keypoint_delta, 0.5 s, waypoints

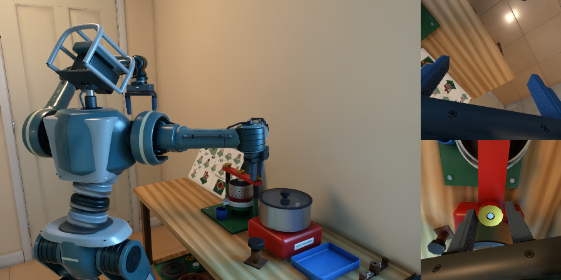R 179 428 1238, 0 100 0, 69 0 72, 39. L -301 178 1389, 0 100 0, -96 0 27, 110. Base. Camera 640, 0 22 98, 100 2 0

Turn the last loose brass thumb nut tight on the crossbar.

R500500500559500486441500514
